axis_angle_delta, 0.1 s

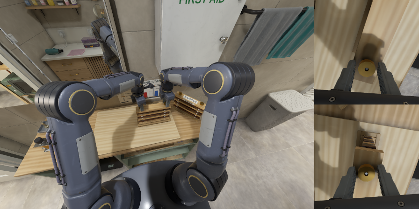R 499 -169 202, 0 0 -100, -97 -24 0, 35. L 498 2 203, 0 0 -100, -97 -24 0, 36. Base. Camera 49 -16 742, 63 -13 -76, -20 -98 0

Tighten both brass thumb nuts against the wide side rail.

right position: 0.0 0.1 0.0; rotation: 0.03 0.11 0.99 1.3; gripper: 0.3
left position: 0.0 0.0 0.0; rotation: 0.01 0.05 1.00 0.9; gripper: 0.0
base: 0.0 0.0 0.0
